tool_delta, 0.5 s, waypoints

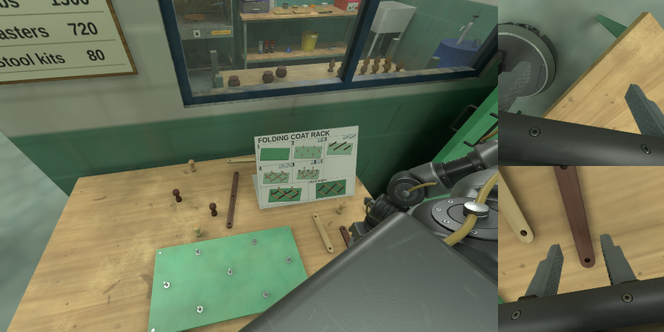R 372 704 306, 0 100 0, 99 0 11, 44. L -530 605 -78, 0 100 0, -63 0 78, 110. Base. Camera 768, 0 72 69, 100 0 0

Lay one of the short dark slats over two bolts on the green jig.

R499499550499500501500 L500500500 B500500500
